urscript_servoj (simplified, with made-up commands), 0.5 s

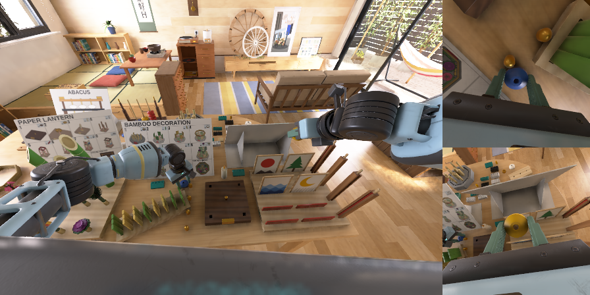R joints 109 59 -93 127 58 -71 -113, 491 -226 364, 66 10 -74, 15 -99 0, 42. L joints 75 30 -94 71 76 -67 91, 497 210 16, -4 -3 -100, -72 69 1, 42. Torso joints 504. Base. Head 3 45. Camera 113 4 671, 70 4 -71, 5 -100 0
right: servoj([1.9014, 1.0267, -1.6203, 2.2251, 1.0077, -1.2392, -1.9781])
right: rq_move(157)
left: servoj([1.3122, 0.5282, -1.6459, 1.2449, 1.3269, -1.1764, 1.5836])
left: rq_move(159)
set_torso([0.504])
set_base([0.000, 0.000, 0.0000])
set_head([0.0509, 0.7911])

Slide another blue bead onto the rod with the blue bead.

right: rq_move(180)
left: servoj([1.3925, 0.5914, -1.6229, 1.3918, 1.3305, -1.2737, 1.5387])
left: rq_move(182)
set_base([0.000, 0.000, 0.0002])
set_head([0.0523, 0.7884])
